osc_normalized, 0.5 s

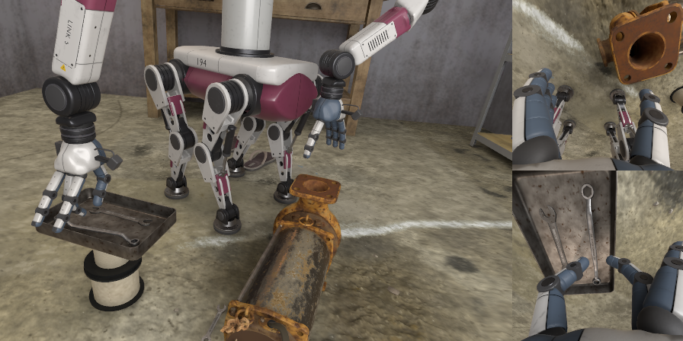R 198 -606 281, 0 0 -100, 44 -90 1, 25, tips 0 -22 145, 23 101 131, 0 21 147, -23 102 129. L 389 -17 341, 0 0 -100, 0 -100 0, 126, tips 0 76 145, 23 -74 147, 0 -74 147, -23 -74 147. Camera 851 -818 660, -61 68 -41, 72 69 7

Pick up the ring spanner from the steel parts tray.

[-0.009, 0.008, -0.119, 0.000, 0.000, 0.000, 0.72, 0.000, 0.028, -0.007, 0.000, -0.011, 0.000, 0.000, -0.036, -0.013, 0.000, -0.008, 0.003, 0.000, 0.000, 0.000, 0.000, 0.000, 0.000, -1.00, 0.000, 0.000, 0.000, 0.000, 0.000, 0.000, 0.000, 0.000, 0.000, 0.000, 0.000, 0.000]
